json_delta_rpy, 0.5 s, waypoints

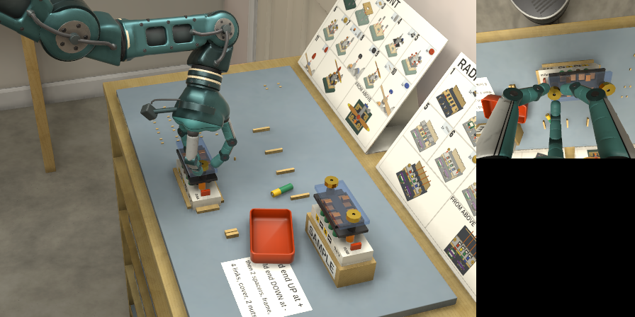R 507 -170 939, 0 0 -100, 88 47 0, 25, tips 0 -20 152, 15 9 151, -21 12 152. Base. Camera -173 -954 1737, 56 57 -61, 72 -69 2

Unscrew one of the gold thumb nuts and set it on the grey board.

{"arm": {"position": {"x": 0.4, "y": 2.5, "z": -1.1}, "rotation": {"roll": 0.1, "pitch": -0.1, "yaw": 30.8}, "grip": 0.02, "thumb": {"thumb_x": 0.0, "thumb_y": 7.9, "thumb_z": -4.8}, "index": {"index_x": -10.8, "index_y": -6.1, "index_z": -5.3}, "middle": {"middle_x": 13.9, "middle_y": -8.2, "middle_z": -6.6}}}
